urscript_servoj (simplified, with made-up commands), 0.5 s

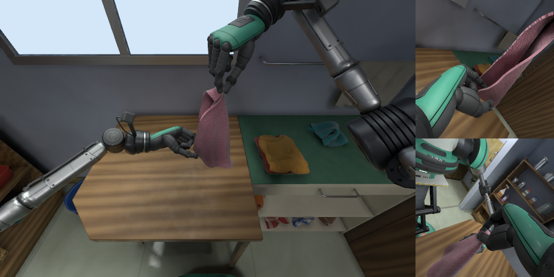R joints 79 20 -42 73 116 -108 -60, 440 -33 1202, -15 21 -97, -56 79 26, 0, tips 18 40 123, 17 54 124, 7 45 63, -10 43 56, -22 42 51. L joints 29 48 -40 105 111 -43 13, 435 32 1003, -37 -85 -38, -92 40 0, 13, tips 15 -28 124, 15 -67 125, 6 -43 74, -10 -40 66, -21 -39 60. Torso joints 316. Base. Head 0 41. Camera 109 0 1375, 71 0 -70, 0 -100 0
right: servoj([1.3760, 0.3407, -0.7317, 1.2828, 2.0220, -1.8933, -1.0494])
right: rq_move(255)
right: set_thumb([0.018, 0.040, 0.123])
right: set_index([0.017, 0.054, 0.124])
right: set_middle([0.007, 0.045, 0.063])
right: set_ring([-0.010, 0.043, 0.056])
right: set_little([-0.022, 0.042, 0.051])
left: servoj([0.5068, 0.8333, -0.6898, 1.8328, 1.9340, -0.7432, 0.2333])
left: rq_move(221)
left: set_thumb([0.015, -0.028, 0.124])
left: set_index([0.015, -0.067, 0.125])
left: set_middle([0.006, -0.043, 0.074])
left: set_ring([-0.010, -0.040, 0.066])
left: set_little([-0.021, -0.039, 0.060])
set_torso([0.316])
set_base([0.000, 0.000, 0.0000])
set_head([-0.0004, 0.7225])

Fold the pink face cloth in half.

right: set_thumb([0.020, 0.072, 0.106])
right: set_index([0.023, 0.025, 0.108])
right: set_ring([-0.010, 0.043, 0.055])
right: set_little([-0.021, 0.042, 0.051])
left: servoj([0.5182, 0.8229, -0.6907, 1.8158, 1.9338, -0.7523, 0.2315])
left: rq_move(255)
left: set_thumb([0.016, -0.037, 0.123])
left: set_index([0.016, -0.057, 0.124])
left: set_middle([0.006, -0.043, 0.073])
left: set_ring([-0.010, -0.040, 0.065])
left: set_little([-0.021, -0.040, 0.059])
set_base([0.000, 0.000, 0.0001])
